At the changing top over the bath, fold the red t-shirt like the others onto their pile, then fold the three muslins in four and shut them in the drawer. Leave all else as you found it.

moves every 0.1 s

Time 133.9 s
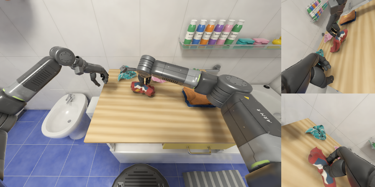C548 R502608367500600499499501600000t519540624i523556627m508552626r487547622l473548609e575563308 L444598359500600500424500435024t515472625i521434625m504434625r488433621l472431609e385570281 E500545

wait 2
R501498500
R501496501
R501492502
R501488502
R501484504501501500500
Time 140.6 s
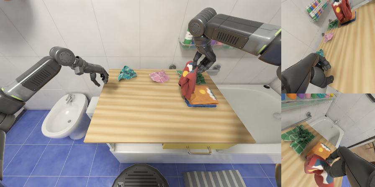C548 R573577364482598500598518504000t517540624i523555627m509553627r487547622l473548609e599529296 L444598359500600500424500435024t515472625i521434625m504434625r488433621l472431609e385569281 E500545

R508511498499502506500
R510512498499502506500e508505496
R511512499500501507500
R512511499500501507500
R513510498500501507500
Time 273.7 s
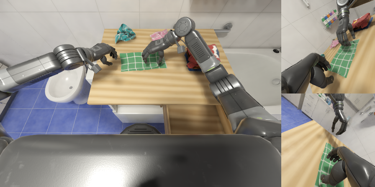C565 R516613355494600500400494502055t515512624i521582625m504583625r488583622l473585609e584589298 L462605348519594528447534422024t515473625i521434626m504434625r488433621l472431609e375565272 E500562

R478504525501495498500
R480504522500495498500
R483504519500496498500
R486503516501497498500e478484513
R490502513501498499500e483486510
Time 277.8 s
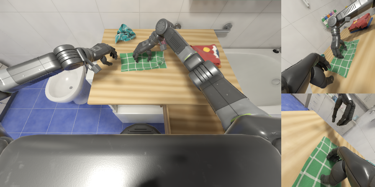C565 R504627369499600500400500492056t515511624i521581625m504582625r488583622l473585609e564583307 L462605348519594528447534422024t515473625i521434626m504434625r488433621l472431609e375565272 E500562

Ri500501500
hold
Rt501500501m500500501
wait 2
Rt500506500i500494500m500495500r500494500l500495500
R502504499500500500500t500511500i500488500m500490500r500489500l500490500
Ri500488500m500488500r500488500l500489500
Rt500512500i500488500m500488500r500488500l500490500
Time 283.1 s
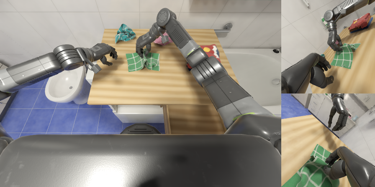C565 R504616369501600500400501492000t516537623i521551625m504552625r487547622l473549610e566579308 L463605348520594528447534422024t515473625i521434626m504434625r488433621l472431609e375565271 E500562

R501492499
R501495499
hold
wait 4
R501497499
R501494499
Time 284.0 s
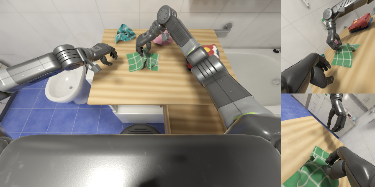C565 R504614369501600500400501492000t516537623i521551625m504552625r487547622l473549610e566578309 L463605348520594528447534422024t515473625i521434626m504434625r488433621l472431609e375565271 E500562

R501489499
R501485498500501500500
R501482498
R501481498500501501500
R501480497
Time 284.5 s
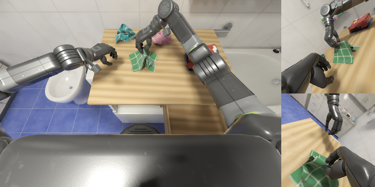C565 R504607368500600500400500493000t516537623i521551625m504552625r487547622l473549610e567576310 L463605348520594528447534422024t515473625i521434626m504434625r488433621l472431609e375565271 E500562

R502481496
R502482496500501500500
R502483496
R503483494500502500500
R504484491
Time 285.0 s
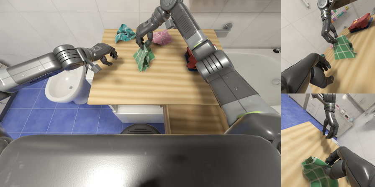C565 R505598367500600500400500495000t516537623i521551625m504552625r487547622l473549610e569574310 L463605348520594528447534422024t515473625i521434626m504434625r488433621l472431609e375565271 E500562

R505485489500502500500
R507485488
R508486486500501500500
R509487485500501500500
R509489485500502500500
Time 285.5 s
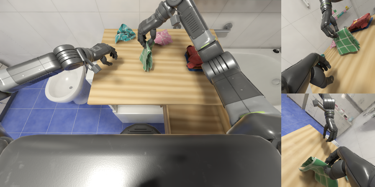C565 R508592361500600500400500497000t516537623i521551625m504552625r487547622l473549610e574574309 L463605348520594528447534422024t515473625i521434626m504434625r488433621l472431609e375565271 E500562

R508490486
R506492489
R504495493
hold
hold
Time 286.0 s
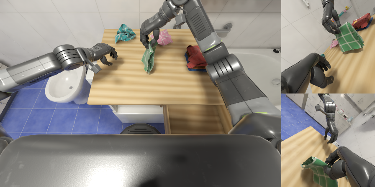C565 R510589356500600500400500499000t516537623i521551625m504552625r487547622l473549610e578575308 L462605348519594528447534422024t515473625i521434626m504434625r488433621l472431609e375565271 E500562

hold
hold
hold
hold
hold
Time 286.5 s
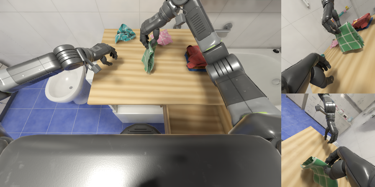C565 R510589356500600500400500499000t516537623i521551625m504552625r487547622l473549610e578575308 L462605348519594528447534422024t515473625i521434626m504434625r488433621l472431609e375565271 E500562

hold
hold
hold
hold
hold
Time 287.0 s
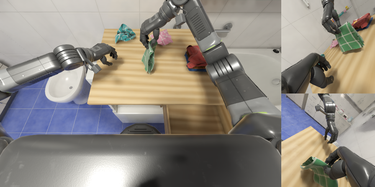C565 R510589356500600500400500499000t516537623i521551625m504552625r487547622l473549610e578575308 L462605348519594528447534422024t515473625i521434626m504434625r488433621l472431609e375565271 E500562

hold
hold
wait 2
R502498498
R503498497
R506499495
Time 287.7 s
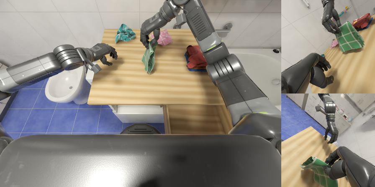C565 R510588356500600500400500499000t516537623i521551625m504552625r487547622l473549610e578575307 L462605348520594528447534422024t515473625i521434626m504434625r488433621l472431609e375565271 E500562

R508499493e511501496
R511499491
R513499490
R515499487
R518499485
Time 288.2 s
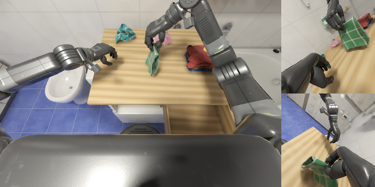C565 R516588351500600500400500499000t516537623i521551625m504552625r487547622l473549610e584577305 L462605348520594528447534422024t515473625i521434626m504434625r488433621l472431609e375565271 E500562

R521499483
R523500481
R525500479
R526500477
R527499476
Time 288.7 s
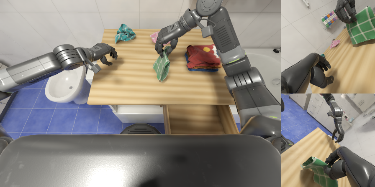C565 R528589341500600500400500499000t516537623i521551625m504552625r487547622l473549610e596580297 L462605348520594528447534422024t515473625i521434626m504434625r488433621l472431609e375565271 E500562

R527500476
R527500476
R527500476
R527500476
R527501476
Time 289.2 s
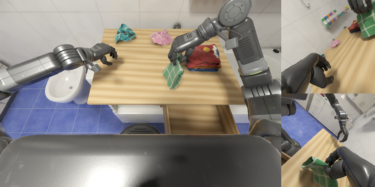C565 R542589329500600500400500499000t516537623i521552625m504552625r487547622l473549610e609582286 L462605348519594528447534422024t515473625i521434626m504434625r488433621l472431609e375565272 E500562

R526500476
R525500476
R526500475
R526501474
R526501473
